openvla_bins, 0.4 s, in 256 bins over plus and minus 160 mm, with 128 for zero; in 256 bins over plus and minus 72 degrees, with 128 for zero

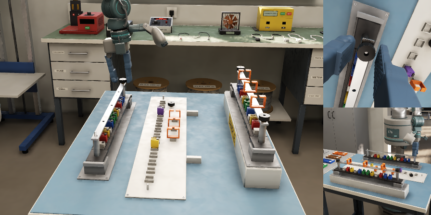R -123 -102 1299, 11 93 36, 99 -9 -9, 32. Base. Camera 504, 1 -93 -38

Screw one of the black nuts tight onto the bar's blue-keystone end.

125 125 136 129 59 100 92 128 128 128
